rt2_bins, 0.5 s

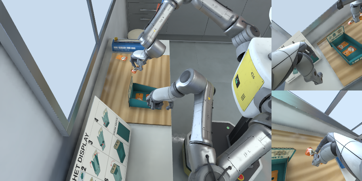R 660 -183 126, 7 -4 -100, 78 -62 8, 0, tips 18 39 123, 19 60 124, 7 46 78, -11 44 70. L 529 142 195, 0 0 -100, -100 7 0, 40, tips 13 -12 129, 16 -89 130, 7 -47 80, -11 -43 72. Base. Camera 573 674 932, 7 -64 -76, -100 -8 -3

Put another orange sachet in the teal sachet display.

0 95 213 129 120 121 221 255 128 128 128 128 128 128 128 128 128 128 128 128 128 128 128 128 128 128 157 128 128 128 128 128 128 128 128 128 128 128 128 128 128 128
